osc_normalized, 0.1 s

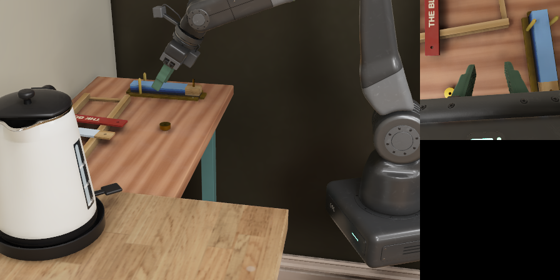R 539 -296 83, 46 -25 -85, -47 -88 1, 46. Camera 743 1129 620, -20 -88 -44, -97 23 -2

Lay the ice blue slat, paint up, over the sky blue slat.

[0.108, 0.095, 0.002, 0.003, -0.002, -0.009, 0.17]
